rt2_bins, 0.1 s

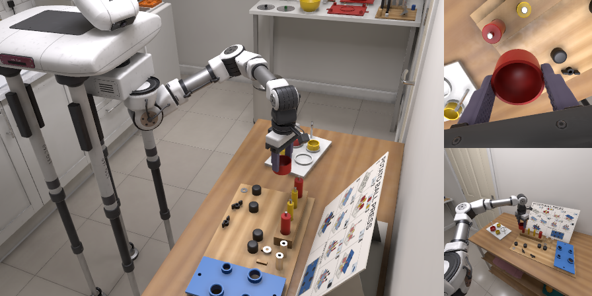R 745 -52 171, -1 -1 -100, -34 -94 1, 56. Base. Camera 1005 -1051 967, -34 74 -58, 92 38 -6

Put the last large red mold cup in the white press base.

0 130 146 130 128 128 128 150 128 128 128
